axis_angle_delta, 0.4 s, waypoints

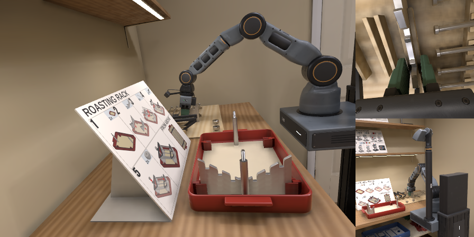R 625 -98 49, 21 0 -98, 0 -100 0, 22. Base. Camera 486 909 332, 17 -95 -28, -98 -13 -14

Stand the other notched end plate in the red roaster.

position: 0.0 0.0 0.0; gripper: 0.0
base: 0.0 0.0 0.0
